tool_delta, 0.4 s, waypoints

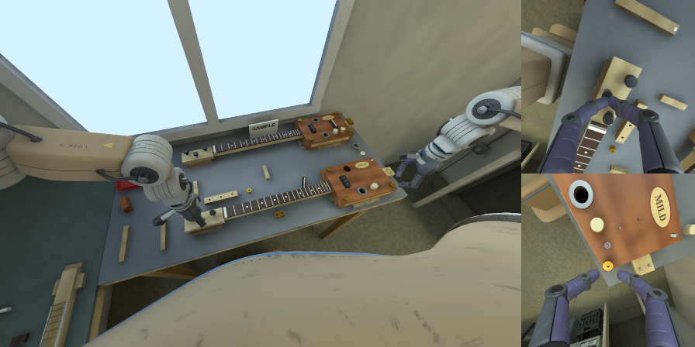R 505 541 319, 0 100 0, 21 0 98, 25, tips 0 -21 146, 0 21 146. L -201 561 182, 0 100 1, -65 0 76, 0, tips 0 6 145, 0 -4 145. Base. Head -14 57. Camera 644, 0 84 54, 100 0 0

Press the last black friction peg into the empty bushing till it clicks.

R500501500500500499501t500501500i500500500 L502496518501500500500t500476486i500533478 B500500500 E500500
